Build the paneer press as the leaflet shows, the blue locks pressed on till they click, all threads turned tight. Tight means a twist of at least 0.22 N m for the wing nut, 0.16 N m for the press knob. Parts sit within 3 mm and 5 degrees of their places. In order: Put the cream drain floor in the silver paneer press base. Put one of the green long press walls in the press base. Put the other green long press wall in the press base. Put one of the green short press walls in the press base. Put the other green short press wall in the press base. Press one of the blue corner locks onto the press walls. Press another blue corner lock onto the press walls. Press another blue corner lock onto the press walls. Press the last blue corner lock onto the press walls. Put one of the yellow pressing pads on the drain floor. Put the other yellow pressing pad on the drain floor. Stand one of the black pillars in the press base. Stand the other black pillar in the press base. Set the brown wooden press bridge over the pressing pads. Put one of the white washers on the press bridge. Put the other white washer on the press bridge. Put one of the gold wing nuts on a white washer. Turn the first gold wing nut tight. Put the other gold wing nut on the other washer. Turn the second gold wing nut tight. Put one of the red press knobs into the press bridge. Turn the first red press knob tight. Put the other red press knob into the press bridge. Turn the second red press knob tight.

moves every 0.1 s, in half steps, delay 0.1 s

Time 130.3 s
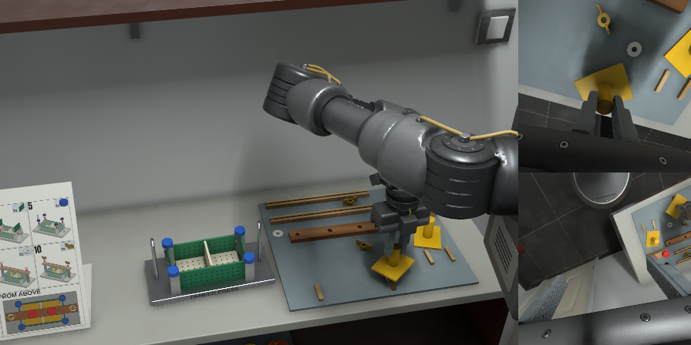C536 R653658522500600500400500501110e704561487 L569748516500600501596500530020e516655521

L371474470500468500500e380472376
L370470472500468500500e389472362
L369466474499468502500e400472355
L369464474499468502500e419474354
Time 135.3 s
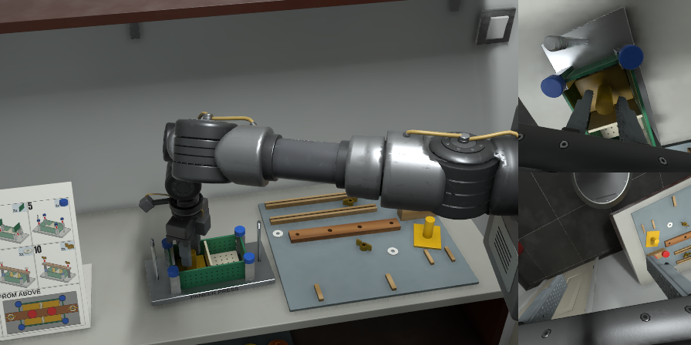C536 R652658521500600500400500501110e704561487 L463753517500600500534500594032e479650469

L500460500
L505466491
L512474477
L535484461
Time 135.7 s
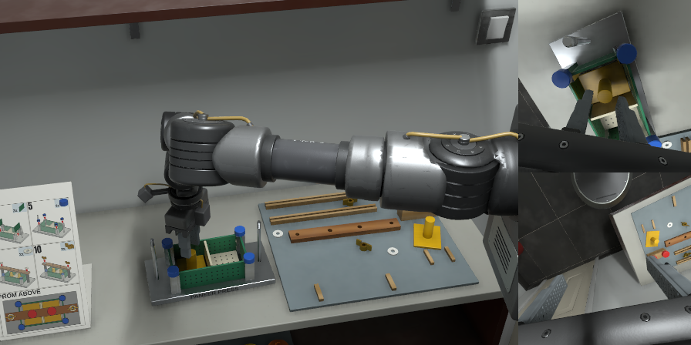C536 R652658522500600500400500501110e704561487 L463746516500600500534500594032e479648465

L567490453
L600494461
L624498477500498500500
L635500500
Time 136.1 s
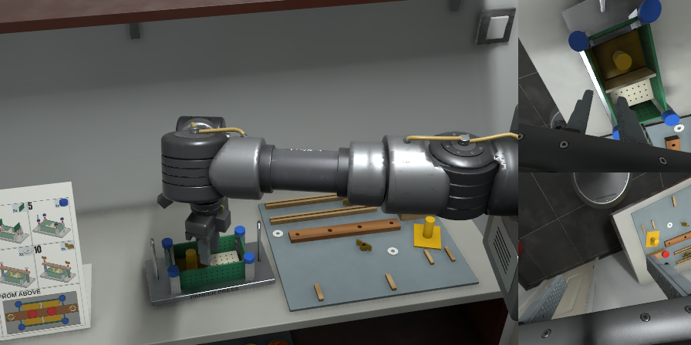C536 R652658521500600500400500501110e704561487 L477745509499600500534500594032e477648456

L640502517
L638502529e511498573
L639504533e519498593
L637504539e528496609
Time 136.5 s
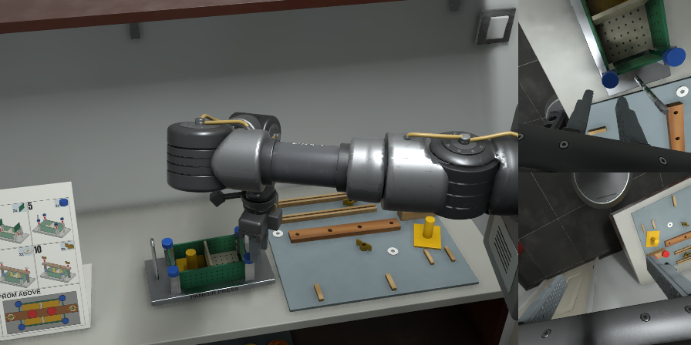C536 R652658522500600500400500501110e704561487 L506745513499600500533500594032e479648467

L634504540e536498616
L633504544501500498506e551502623
L632506546e564506628
L634506548
